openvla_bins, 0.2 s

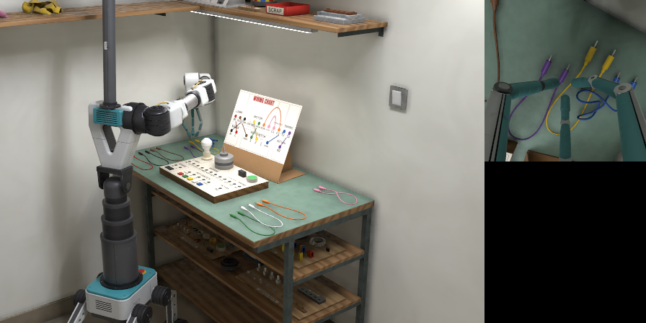R -264 -146 3468, 0 94 34, 86 -17 48, 22, tips 0 -17 200, 15 9 200, -16 9 200. Base. Camera 1935, 0 -94 -34

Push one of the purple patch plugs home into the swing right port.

128 146 133 130 125 127 32 128 128 128 128 128 128 128 128 128 128 128 128
